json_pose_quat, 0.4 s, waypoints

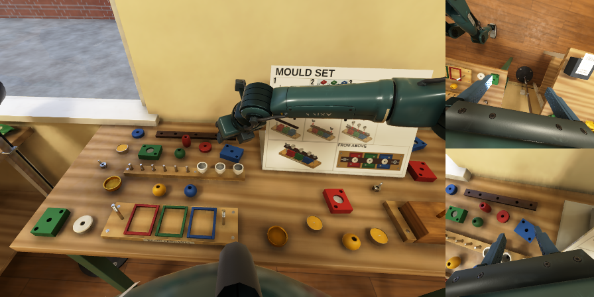R 566 5 107, 49 24 -84, 45 -89 1, 59. L 180 565 310, 0 0 -100, 0 100 0, 110. Base. Camera 111 4 499, 71 4 -70, 5 -100 0
{"right": {"position": [0.566, 0.005, 0.107], "rotation": [0.060, -0.933, -0.222, -0.278], "gripper": 0.059}, "left": {"position": [0.180, 0.565, 0.310], "rotation": [0.001, 0.000, 1.000, 0.001], "gripper": 0.110}, "base": [0.000, 0.000, 0.000]}

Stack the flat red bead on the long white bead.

{"right": {"position": [0.613, 0.088, 0.056], "rotation": [0.065, -0.929, -0.230, -0.284]}}
